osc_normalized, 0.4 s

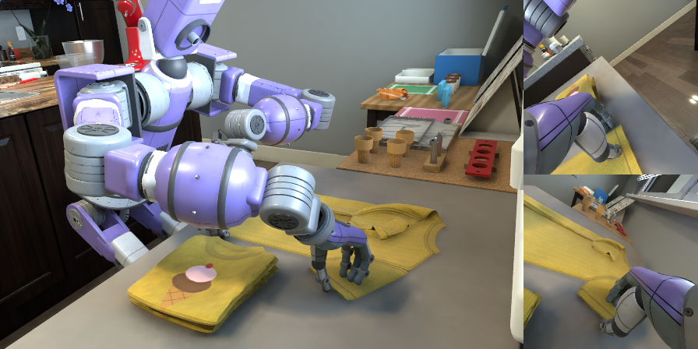R 633 -223 16, 2 5 -100, 38 92 6, 31, tips 15 24 124, 21 69 125, 4 70 125, -13 68 122. L 345 -147 15, 0 3 -100, 0 100 3, 31, tips 15 -24 125, 21 -70 125, 4 -70 125, -12 -69 122. Base. Camera 844 -795 442, -48 80 -36, 86 50 -5

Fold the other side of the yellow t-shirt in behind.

[0.010, 0.021, -0.002, 0.000, 0.000, 0.000, 0.90, 0.008, 0.086, -0.027, -0.003, -0.054, -0.014, 0.000, -0.040, -0.012, 0.000, -0.015, 0.000, -0.002, 0.025, 0.000, 0.000, 0.000, 0.000, 0.81, 0.004, -0.099, -0.025, 0.000, 0.048, -0.010, 0.000, 0.020, -0.007, 0.000, 0.023, 0.000, 0.000, 0.000, 0.000]
